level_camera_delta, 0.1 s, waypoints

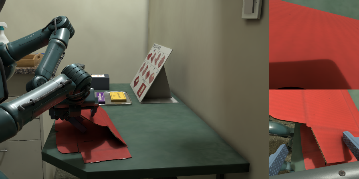R -187 276 841, -21 67 72, 96 1 27, 110. L -192 366 995, 67 72 19, 27 0 -96, 91. Base. Camera 1185, 0 23 97, 100 -1 0

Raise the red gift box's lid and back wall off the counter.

R560467517501500501500 L501508501500500503501 B500500500
